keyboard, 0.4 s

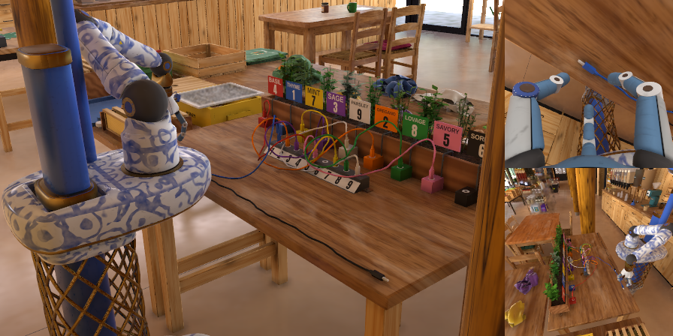R -311 615 1792, -2 100 2, 64 3 -77, 66, tips 0 -41 147, 35 20 146, -35 20 147. Base. Camera 1505, -2 38 93, 100 4 0

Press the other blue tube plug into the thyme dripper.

> a2 f7 e1 x1
